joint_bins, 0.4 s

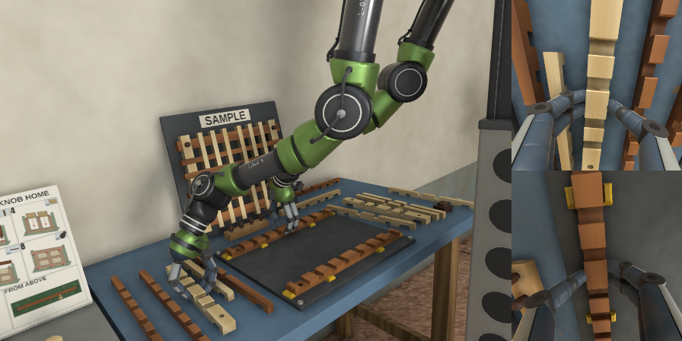R joints -45 18 46 -43 -47 -103, 461 83 34, -2 -1 -100, -99 12 2, 24, tips 0 -21 145, 12 20 146, -12 20 146. L joints 26 3 64 -43 -49 -104, 415 450 21, -1 0 -100, 20 98 0, 25, tips 0 21 145, 12 -21 146, -12 -21 146. Torso joints 824. Base. Camera -251 863 494, 70 -67 -25, -70 -70 -8

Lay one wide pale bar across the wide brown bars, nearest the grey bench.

128 128 128 128 128 128 66 128 114 131 128 140 131 128 140 131 128 128 128 128 128 128 20 128 127 128 128 129 127 128 129 127 128 128 128 128
